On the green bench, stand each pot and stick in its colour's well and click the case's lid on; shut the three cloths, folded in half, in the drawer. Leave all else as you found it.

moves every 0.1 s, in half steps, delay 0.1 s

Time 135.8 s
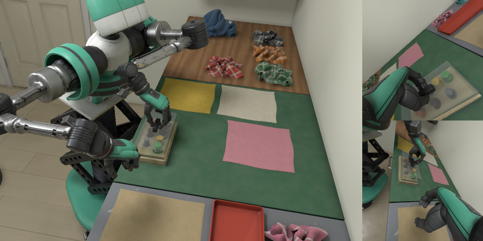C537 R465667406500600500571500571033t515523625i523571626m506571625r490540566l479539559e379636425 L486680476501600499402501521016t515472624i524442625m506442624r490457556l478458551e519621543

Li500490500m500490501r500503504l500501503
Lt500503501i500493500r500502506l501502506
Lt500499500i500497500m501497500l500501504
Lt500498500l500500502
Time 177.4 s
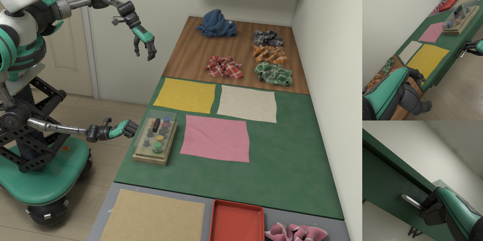C537 R468726515591538483537408493000t514544623i517552624m505548623r490541558l478541552e333714525 L464672596500600500414500551052t515487624i524420625m506420625r490460566l478461560e399633681

R480496502t505528485i503484493r500501499
R473496506
R459496509t503527486r499501499
R447496510r499501499
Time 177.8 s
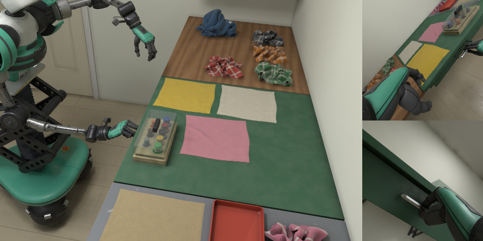C537 R466726515591538483537407493000t515544623i517553625m506548623r490542557l478542551e329715525 L464673595500600500414500551052t515487624i524420625m506420625r490460566l478461560e399633681

R439496511r500501499
R435496512
R435496512r500501500
R435496512
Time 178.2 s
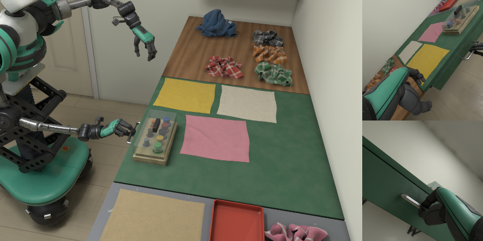C537 R458726517591538483537408493000t515544623i517553625m506549623r490543556l478542551e322716527 L464673595500600500414500551052t515487624i524420625m506420625r490460566l478461560e399633681

R436496514
R436496514
R436496514
R436496514
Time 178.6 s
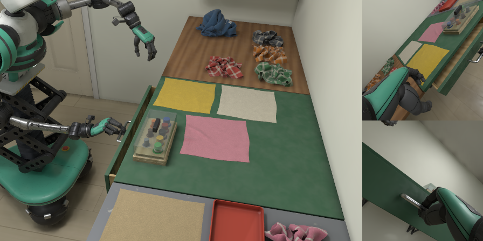C537 R447726519591538483537408493000t515544623i517553625m506549623r490543556l478542551e311715528 L464673595500600500414500551052t515487624i524420625m506420625r490460566l478461560e399633681

R436496514
R436496514
R436496514
R436496514e443482494
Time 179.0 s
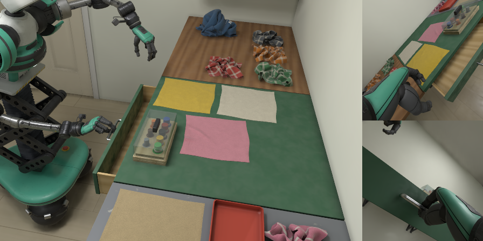C537 R436726521591538483537407493000t515544623i517553625m506549623r490543556l478542551e300713529 L464673595500600500414500551052t515487624i524420625m506420625r490460566l478461560e399633681

R439496513e447482493
R443496513e452482498
R454496512
R463496510
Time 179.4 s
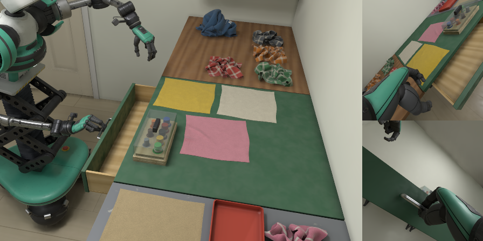C537 R426726522591538483537407493000t515544623i517553625m506549623r490543556l478542551e291710528 L464673595500600500414500551052t515487624i524420625m506420625r490460566l478461560e399633681

R475496508
hold
hold
hold
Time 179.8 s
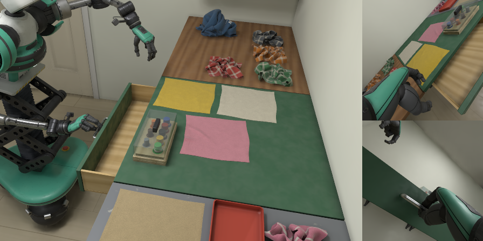C537 R423726523591538483537407493000t515544623i517553625m506549623r490543556l478542551e288709528 L464672595500600500414500551052t515487624i524420625m506420625r490460566l478461560e399633681

R477496507
R467496509
R461496511
R463496510
R473496508
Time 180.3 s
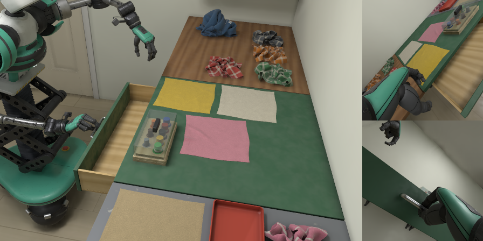C537 R419726524591538483537407493000t515544623i517553625m506549623r490543556l478542551e285708528 L464672595500600500414500551052t515487624i524420625m506420625r490460566l478461560e399633681

hold
hold
R477496507
R467496509
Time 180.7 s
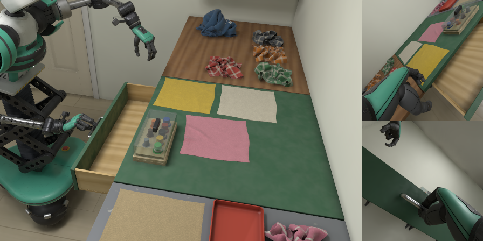C537 R417726524591538483537407493000t515544623i517553625m506549623r490543556l478542551e284707528 L464672595500600500414500551052t515487624i524420625m506420625r490460566l478461560e399633681

R461496511
R463496510e473482490
R471496508
hold
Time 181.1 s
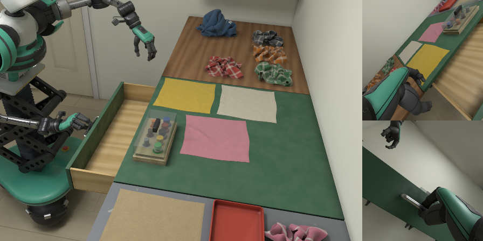C537 R412726525591538483537407493000t515544623i517553625m506549623r490543556l478542551e280704528 L464672595500600500414500551052t515487624i524420625m506420625r490460566l478461560e399633681

hold
hold
R477496507
R467496509e477484489
R461496511e474480483
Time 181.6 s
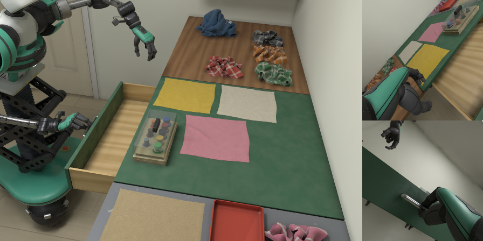C537 R411726525591538483537407493000t515544623i517553625m506549623r490543556l478542551e279704527 L464673595500600500414500551052t515487624i524420625m506420625r490460566l478461560e399633681

R463496510e476482485
R472496510
hold
hold
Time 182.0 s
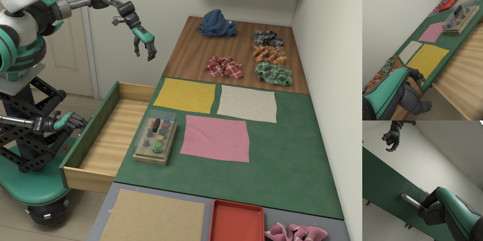C537 R406726526591538483537407493000t515544623i517553625m506549623r490543556l478542551e275701524 L464673595500600500414500551052t515487624i524420625m506420625r490460566l478461560e399633681

hold
R477496507
R467496509
R461496511
R463496510
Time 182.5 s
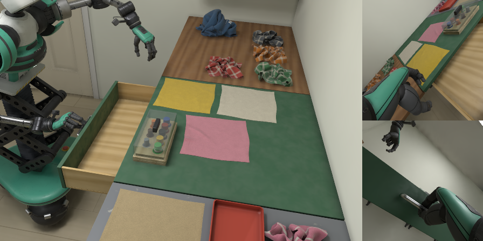C537 R404726526591538483537407493000t515544623i517553625m506549623r490543556l478542551e274700524 L464673595500600500414500551052t515487624i524420625m506420625r490460566l478461560e399633681

R471496508
hold
hold
hold
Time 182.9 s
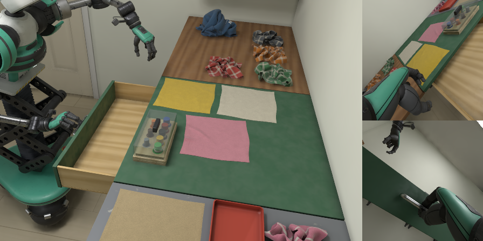C537 R401726527591538483537407493000t515544623i517553625m506549623r490543556l478542551e271698524 L464672595500600500414500551052t515487624i524420625m506420625r490460566l478461560e399633681

Rt502514494i502489496m499495497
Rt499500500i500499500m500499500
Rt500499500i499501500m500501500
Rt500499499i499501499m500501499
Rt500499499i499501499m500501498
Rt500498500i499501500m501501499
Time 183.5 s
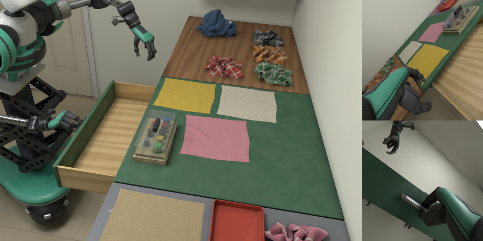C537 R400726527591538483537407493000t515541623i517557625m506553625r490543556l478542551e271698524 L464672596500600500414500551052t515487624i524420625m506420625r490460566l478461560e399633681

Rt500490501i501508500m501509500r500500503l500499501
Rt500482501i503512500m501516499r500499504l501498505
Rt500484501i504511500m501518499r500498507l500498504
Ri503508500m500510501r500499504l501499506
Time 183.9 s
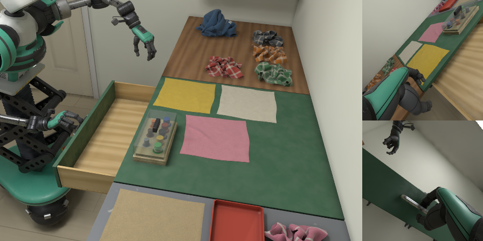C537 R399726528591537483537407493028t515525624i520568625m507569624r490542561l478540555e270697524 L463672596500600500414500551052t515487624i524420625m506420625r490460566l478461560e399633681

Ri503504500m500503501r500500503
Rr500500502l501500503
R500500500
Ri501500500r500499501l500500501
Rr500499501
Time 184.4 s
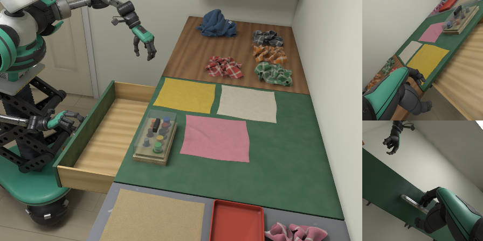C537 R399726528591537483537407493035t515522624i523572626m507573625r490541564l479539559e270697524 L463672596500600500414500551052t515487624i524420625m506420625r490460566l478461560e399633681

Rr500499501
hold
R498498500500498500500t500495500i500505500m500505500r500500501 L500500500t500498500i500501500m500501500
R496498499500496502500 L502500500t500491500i500504500m500504500r500500499l501499499
R491496496500492502500 L506502499t500497500i500501500m500501500l501499500
R484492493501486504500t500498500 L510504498t500492499i500504499m500504499r500500498l500500499
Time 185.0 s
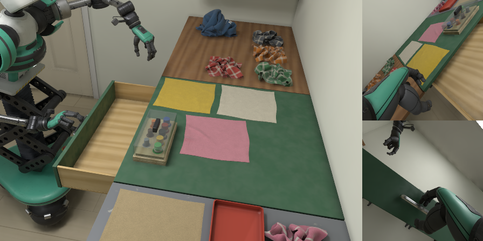C537 R399726528591538484537407494042t515518624i524576626m507576625r490540566l479539559e270697523 L464672596500600500414500551047t515484624i524422625m506421625r490460566l479461559e399633681

R479488490501480506500 L512506497t500502500i500501500m500501500r500500501l500500501
R477486487502476508500 L514506497i500499500r500500501
R479474478500476508500 L516508497i500499501m500499501
R481456467499478506500 L518508496i500499500m500499500
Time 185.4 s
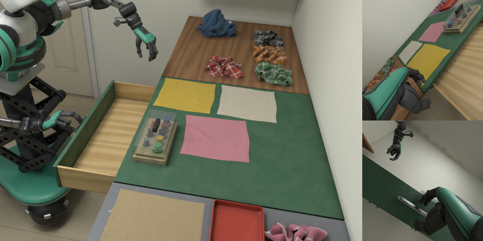C537 R395724526591542496542409498045t515517624i524577626m507577625r490540566l479540559e267691511 L466673595500600500414500551043t515482624i524423625m506423625r490460566l479461560e400634680

R487438458501482504500 L516508497t500501500
R494430452501484504500 L516508497
R506426452499486504500 L516508497
R520426459499488506500 L518506496
